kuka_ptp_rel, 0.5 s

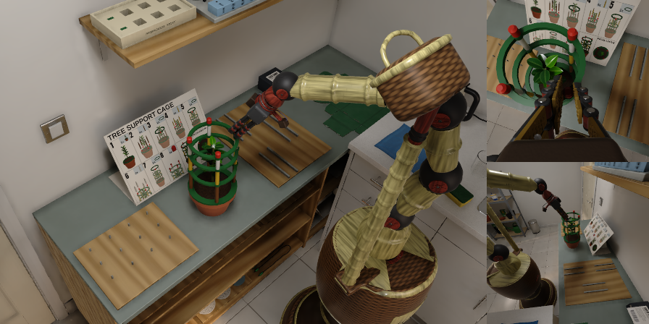R joints -35 -17 26 99 -2 42 3, 494 313 392, 43 27 -86, 53 -85 0, 17. Torso joints 175. Camera -411 935 1463, 54 -39 -75, -53 -85 6

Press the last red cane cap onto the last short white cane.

PTP_REL {A1 0.01, A2 0.11, A3 0.37, A4 0.30, A5 -0.02, A6 -0.75, A7 0.03}
GRIP(0.0)
